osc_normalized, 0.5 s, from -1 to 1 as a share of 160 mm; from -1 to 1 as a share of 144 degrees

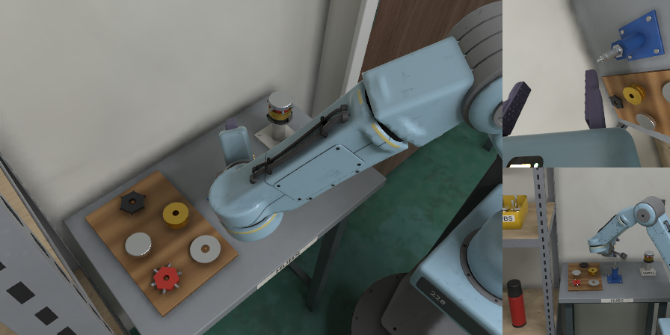R 355 -407 183, -48 -61 -63, 22 61 -76, 72. Camera 650 -51 805, -39 -45 -80, -75 66 0

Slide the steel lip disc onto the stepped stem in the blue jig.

[0.182, 0.057, -0.175, 0.067, 0.136, 0.170, -1.00]
